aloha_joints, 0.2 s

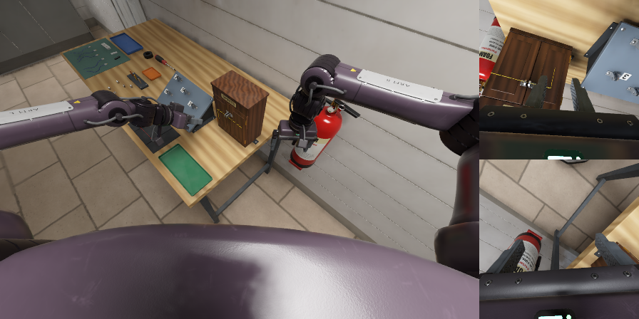R joints 87 37 -94 95 -84 -3 148, 487 -155 137, 0 0 -100, 0 100 0, 110. L joints 94 67 -116 106 -21 0 95, 576 205 165, 54 -49 -68, 55 82 -15, 36. Torso joints 790. Base. Camera 123 5 664, 50 3 -87, 6 -100 0
[1.640, 1.176, -2.031, 1.856, -0.363, -0.007, 1.663, 0.33, 1.514, 0.643, -1.648, 1.661, -1.463, -0.057, 2.587, 1.00, 0.790, 0.000, 0.000, 0.000]

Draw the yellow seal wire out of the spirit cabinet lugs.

[1.567, 1.179, -2.030, 1.843, -0.172, 0.004, 1.539, 0.33, 1.514, 0.643, -1.649, 1.661, -1.463, -0.057, 2.587, 1.00, 0.790, 0.000, 0.000, 0.000]
